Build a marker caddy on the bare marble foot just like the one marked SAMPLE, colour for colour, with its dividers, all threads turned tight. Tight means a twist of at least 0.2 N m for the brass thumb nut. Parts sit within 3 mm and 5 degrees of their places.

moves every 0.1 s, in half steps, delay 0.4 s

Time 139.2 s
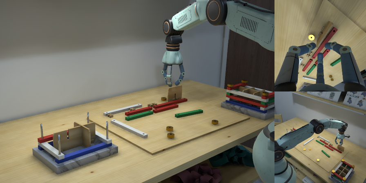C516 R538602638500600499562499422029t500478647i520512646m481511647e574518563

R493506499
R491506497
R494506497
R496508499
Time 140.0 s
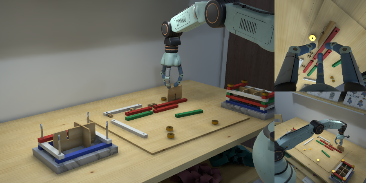C516 R537604638500600500562500422029t500478647i520512646m481511647e573520562

R500510500
R500510500
R500508500
hold
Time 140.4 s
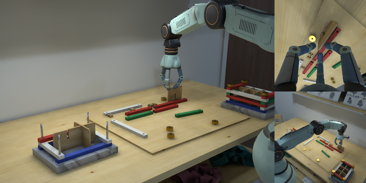C516 R537606638500600500562500422029t500478647i520512646m481511647e573521563

hold
hold
Rt500505500i496498500m505497500
hold
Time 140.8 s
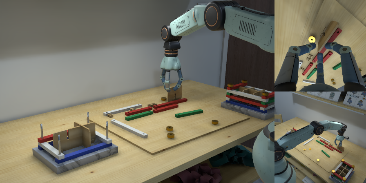C516 R537608638500600500562500422029t500478647i520512646m481511647e572522563

Rt500505500i496498500
Rt500505500i496498500m505497500
Rt500505500i496498500m505497500
Rt500505500i496498500m505497500
Rt500505500i496497500m505497500
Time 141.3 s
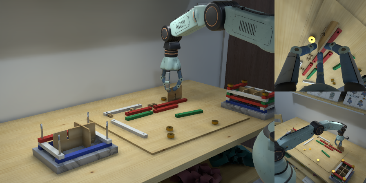C516 R537608638500600500562500422021t500482647i517510646m484509647e572522563

Rt500505500i496497500m505497500
Rt500500499i496497500m501499499
Ri496497500
Ri495497500
